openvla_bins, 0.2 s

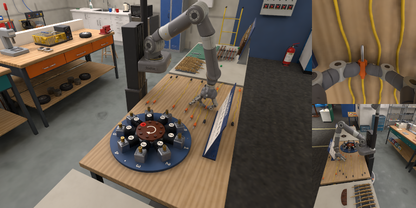R 376 26 1392, -3 82 57, -82 -35 46, 8, tips 0 -19 158, 30 115 165, 0 13 160, -30 114 166. Base. Camera 1644, 0 -83 -56

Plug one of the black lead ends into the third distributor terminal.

128 126 127 128 128 128 0 128 129 128 128 128 128 128 128 128 128 126 129 128 128 128
